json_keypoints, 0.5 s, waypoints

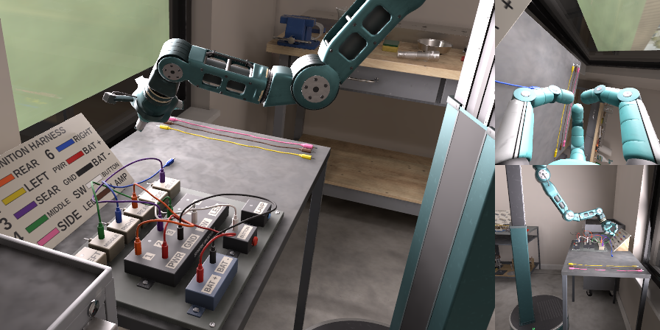R 591 -214 975, 11 -88 -46, -50 -45 74, 14, tips 0 -16 136, 13 7 136, -13 8 136. Base. Camera 494 888 1397, -11 -88 -46, -99 9 6
{"arm": {"points": [577.2, -108.2, 1030.4, 599.1, -206.5, 962.9, 582.2, -221.6, 987.8], "thumb": [0.0, -15.5, 136.0], "index": [12.9, 7.4, 136.4], "middle": [-13.1, 7.5, 136.3]}, "base": [0.0, 0.0, 0.000]}

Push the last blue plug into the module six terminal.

{"arm": {"points": [579.5, -148.2, 1020.2, 574.0, -208.3, 915.1, 542.0, -212.8, 924.8], "thumb": [0.0, -15.9, 136.2], "index": [12.5, 7.3, 136.1], "middle": [-12.6, 7.7, 136.0]}, "base": [0.2, 0.0, 0.000]}
